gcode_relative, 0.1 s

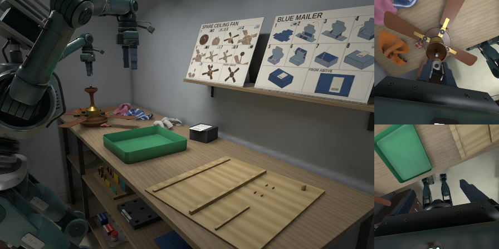R 405 -99 423, 0 0 -100, 0 -100 0, 110. L 339 666 338, 1 0 -100, -46 -89 0, 25. Base. Camera 148 -1130 477, 42 87 -26, 90 -43 1

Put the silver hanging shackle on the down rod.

T2 G91 G1 X-0.1 Y0.3 Z-5.0 A0.0 B0.0 C0.0 S0.0
